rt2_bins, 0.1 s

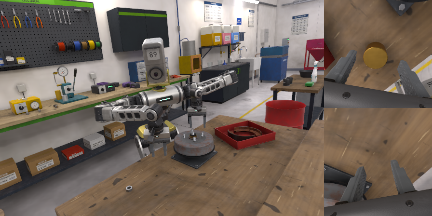R 484 -227 119, -14 6 -99, -43 -90 0, 44. L 273 135 91, 3 -2 -100, -64 -77 0, 73. Base. Camera 1226 -518 567, -88 39 -28, 43 90 -10

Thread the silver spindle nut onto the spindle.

0 130 109 122 125 124 129 153 126 129 122 128 128 127 86 128 128 128
